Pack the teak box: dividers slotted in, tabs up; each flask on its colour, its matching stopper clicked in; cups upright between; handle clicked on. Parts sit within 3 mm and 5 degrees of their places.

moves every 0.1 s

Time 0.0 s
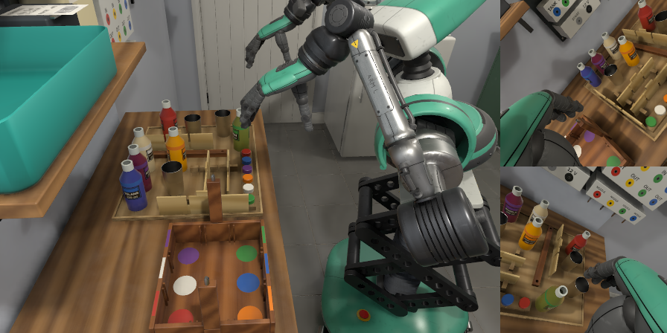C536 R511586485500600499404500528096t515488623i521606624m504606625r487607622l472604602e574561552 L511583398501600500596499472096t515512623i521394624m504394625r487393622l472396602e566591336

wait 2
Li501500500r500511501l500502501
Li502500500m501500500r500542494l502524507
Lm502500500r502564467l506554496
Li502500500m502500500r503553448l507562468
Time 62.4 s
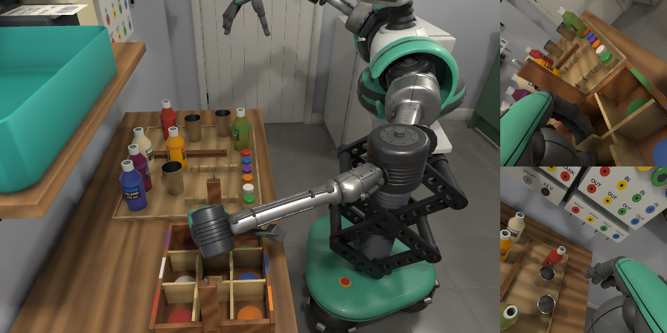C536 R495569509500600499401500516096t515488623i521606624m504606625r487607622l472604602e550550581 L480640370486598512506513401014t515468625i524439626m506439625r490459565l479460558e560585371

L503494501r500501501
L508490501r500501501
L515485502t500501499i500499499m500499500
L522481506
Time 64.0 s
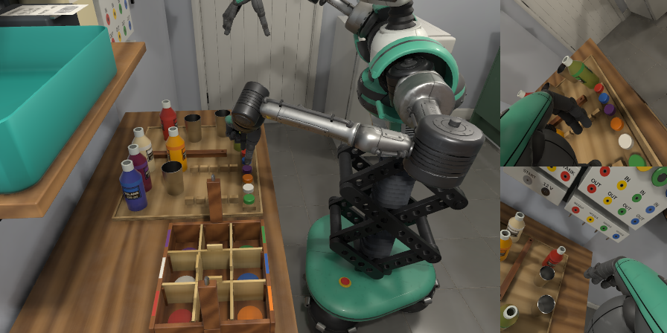C536 R495569509500600499401500516096t515488623i521606624m504606625r487607622l472604602e550550581 L496619429492599507506507400042t515482624i524425625m507425625r490460566l478460559e575578366

L499492556498500497500t500504500i500496500m500496500
L499492556498501498500t500504500i500496500m500496500
L499493555498501498500t500504500i500496500m500496500e461506517
L499494555498500498500t500505500i500496500m500496500
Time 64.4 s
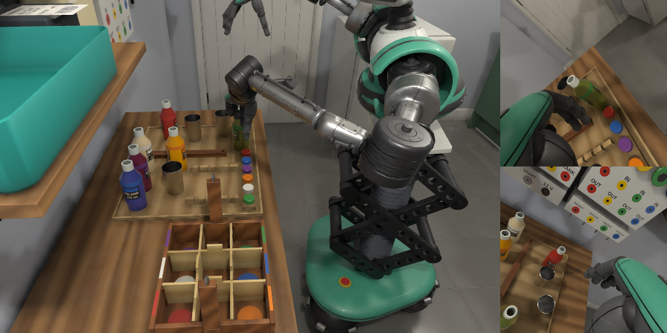C536 R495569509500600499401500516096t515488623i521606624m504606625r487607622l472604602e550550581 L495616452496600503505503400051t515486624i524420625m507420625r490460566l478460559e558583371

L498495555498500498500i500496500m500496500
L497497556498500498500t500505500i500496500m500496500
L495499555499500498500i500497500
L495502555499500498500t500505500i500496500m500495500
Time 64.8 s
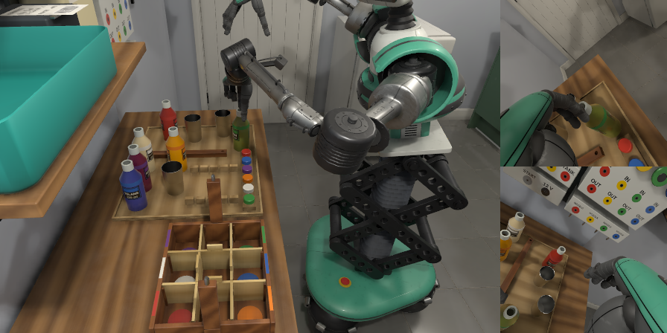C536 R495569509500600499401500516096t515488623i521606624m504606625r487607622l472604602e550550581 L493615473499600500505500400060t515491624i524416625m507416625r490460566l478460559e540585383

L495505552499500499500e469501536
L495508545e476500532
L496512535
L497517522
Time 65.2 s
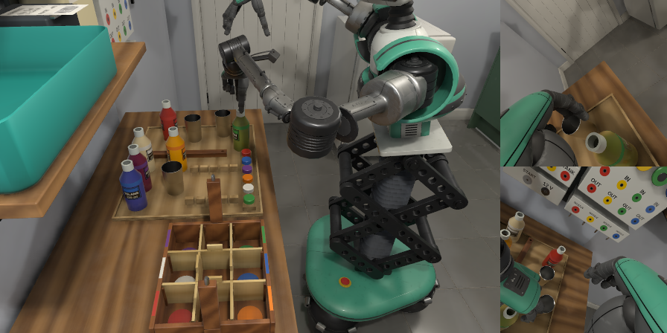C536 R495569509500600499401500516096t515488623i521606624m504606625r487607622l472604602e550550581 L491619494501600499505499400066t515494624i524413625m507412625r490460566l478460559e528586397

L498515512
hold
hold
hold
